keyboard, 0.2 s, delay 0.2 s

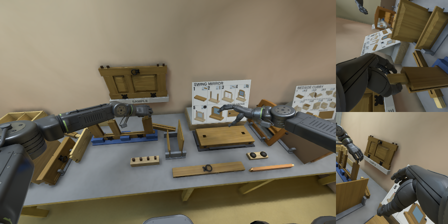R 287 409 390, -56 82 11, -46 -42 78, 71, tips 13 -2 105, 18 81 105, 3 81 105, -11 81 102, -23 80 90. L -136 487 489, 0 82 58, -99 8 -11, 27, tips 16 -21 104, 21 -59 106, 3 -61 105, -10 -61 102, -23 -63 92. Base. Head -5 43. Camera 713, 0 69 73, 100 0 0

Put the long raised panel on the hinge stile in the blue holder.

L> d23 f10 s36 i3 j1 z4
